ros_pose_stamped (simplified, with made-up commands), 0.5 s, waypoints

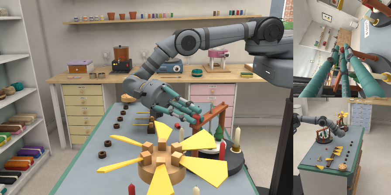R 456 404 1007, -67 74 -9, 68 56 -46, 21. Base. Camera 526 959 1256, 11 -94 -33, -99 -10 -4
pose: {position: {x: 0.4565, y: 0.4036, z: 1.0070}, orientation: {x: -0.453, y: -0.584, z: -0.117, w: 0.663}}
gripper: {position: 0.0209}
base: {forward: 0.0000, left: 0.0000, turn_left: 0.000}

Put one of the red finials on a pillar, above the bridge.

pose: {position: {x: 0.4558, y: 0.4042, z: 1.0166}, orientation: {x: -0.451, y: -0.577, z: -0.116, w: 0.671}}
gripper: {position: 0.0321}
base: {forward: 0.0000, left: 0.0001, turn_left: 0.000}
